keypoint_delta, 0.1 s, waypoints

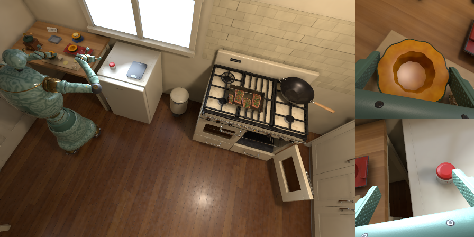R -744 1398 1330, 20 65 74, 97 -1 -26, 110. L -1289 1551 1499, -3 67 74, 100 1 3, 102. Base. Camera 2474, 4 90 44, 100 -4 0

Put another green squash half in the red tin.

R500500499500499501500499501 L500500500495500500504500498 B501500500
